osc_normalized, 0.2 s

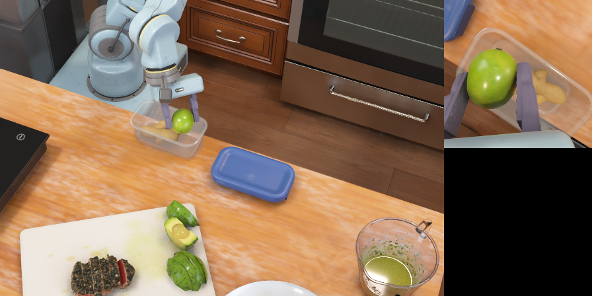R 384 -336 90, 34 -37 -86, -74 -67 0, 48. Camera 837 -1274 1244, -22 61 -77, 93 37 3

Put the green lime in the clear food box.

[0.008, 0.004, -0.127, 0.000, 0.000, 0.000, -0.25]
